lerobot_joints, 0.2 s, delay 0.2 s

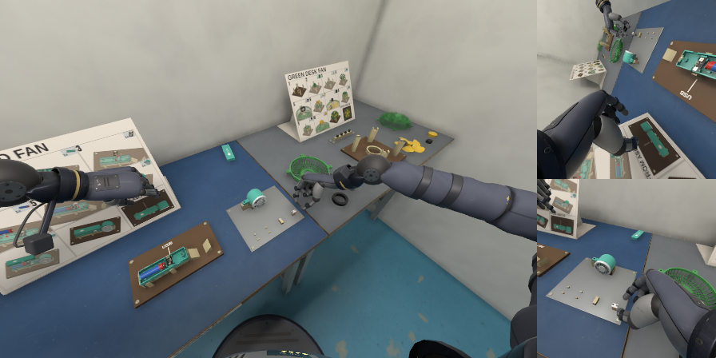R joints 74 61 -85 116 91 -40 27, 464 -116 53, -27 42 -87, 85 53 0, 8, tips 15 30 124, 15 63 125, 6 43 74, -10 40 66, -22 39 59. L joints 62 94 -60 129 96 -46 -44, 439 319 125, 43 16 -89, -35 94 0, 29, tips 15 -16 124, 15 -77 125, 6 -44 74, -10 -40 66, -22 -39 59. Torso joints 591. Base. Camera 131 -4 504, 70 -3 -72, -4 -100 0
{"right_j1.pos": 73.7, "right_j2.pos": 61.3, "right_j3.pos": -84.7, "right_j4.pos": 115.8, "right_j5.pos": 91.5, "right_j6.pos": -40.5, "right_j7.pos": 26.5, "right_grip.pos": 9, "right_thumb_x.pos": 15.1, "right_thumb_y.pos": 29.8, "right_thumb_z.pos": 124.1, "right_index_x.pos": 15.2, "right_index_y.pos": 63.3, "right_index_z.pos": 125.1, "right_middle_x.pos": 6.5, "right_middle_y.pos": 43.3, "right_middle_z.pos": 74.2, "right_ring_x.pos": -10.0, "right_ring_y.pos": 40.3, "right_ring_z.pos": 66.0, "right_little_x.pos": -21.7, "right_little_y.pos": 39.1, "right_little_z.pos": 59.2, "left_j1.pos": 61.7, "left_j2.pos": 94.2, "left_j3.pos": -59.8, "left_j4.pos": 129.3, "left_j5.pos": 95.6, "left_j6.pos": -45.6, "left_j7.pos": -44.2, "left_grip.pos": 30, "left_thumb_x.pos": 15.2, "left_thumb_y.pos": -16.2, "left_thumb_z.pos": 124.2, "left_index_x.pos": 15.1, "left_index_y.pos": -76.8, "left_index_z.pos": 125.2, "left_middle_x.pos": 6.5, "left_middle_y.pos": -43.8, "left_middle_z.pos": 74.3, "left_ring_x.pos": -9.8, "left_ring_y.pos": -39.9, "left_ring_z.pos": 65.6, "left_little_x.pos": -21.6, "left_little_y.pos": -39.3, "left_little_z.pos": 59.0, "t1.pos": 590.6, "forward.pos": 0.0, "left.pos": 0.0, "turn_left.pos": 0.0}

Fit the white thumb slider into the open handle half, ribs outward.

{"right_j1.pos": 73.9, "right_j2.pos": 60.9, "right_j3.pos": -85.6, "right_j4.pos": 116.0, "right_j5.pos": 90.5, "right_j6.pos": -39.8, "right_j7.pos": 27.3, "right_grip.pos": 9, "right_thumb_x.pos": 15.1, "right_thumb_y.pos": 29.8, "right_thumb_z.pos": 124.1, "right_index_x.pos": 14.7, "right_index_y.pos": 64.0, "right_index_z.pos": 125.3, "right_middle_x.pos": 6.4, "right_middle_y.pos": 43.9, "right_middle_z.pos": 73.4, "right_ring_x.pos": -10.0, "right_ring_y.pos": 40.5, "right_ring_z.pos": 65.5, "right_little_x.pos": -21.2, "right_little_y.pos": 39.0, "right_little_z.pos": 59.5, "left_j1.pos": 61.6, "left_j2.pos": 94.2, "left_j3.pos": -59.8, "left_j4.pos": 129.3, "left_j5.pos": 95.6, "left_j6.pos": -45.5, "left_j7.pos": -44.2, "left_grip.pos": 30, "left_thumb_x.pos": 15.3, "left_thumb_y.pos": -16.2, "left_thumb_z.pos": 124.2, "left_index_x.pos": 15.2, "left_index_y.pos": -76.1, "left_index_z.pos": 125.1, "left_middle_x.pos": 6.5, "left_middle_y.pos": -43.8, "left_middle_z.pos": 74.4, "left_ring_x.pos": -9.8, "left_ring_y.pos": -39.9, "left_ring_z.pos": 65.8, "left_little_x.pos": -21.5, "left_little_y.pos": -39.3, "left_little_z.pos": 59.1, "t1.pos": 590.8, "forward.pos": 0.0, "left.pos": 0.0, "turn_left.pos": 0.0}
